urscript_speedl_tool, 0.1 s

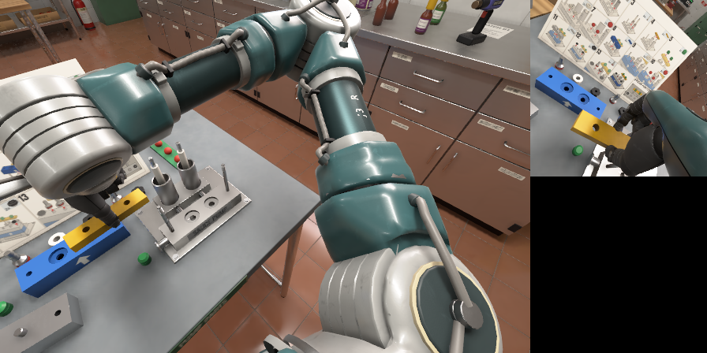R -242 317 203, -1 100 -2, -72 1 69, 11, tips 15 30 124, 17 66 126, 6 45 63, -10 42 56, -22 41 51. Base. Head -47 49. Camera 1347, 0 75 66, 100 0 0

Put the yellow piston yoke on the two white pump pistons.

speedl(in_tool([-0.182, 0.118, -0.034, 0.00, 0.00, 0.00]), a=5)
rq_move(255)
set_thumb([0.000, 0.000, 0.000])
set_index([0.000, 0.000, 0.000])
set_middle([0.000, 0.000, 0.000])
set_ring([0.000, 0.000, 0.000])
set_little([0.000, 0.000, 0.000])
set_base([0.000, 0.000, 0.00])
set_head([0.00, 0.00])
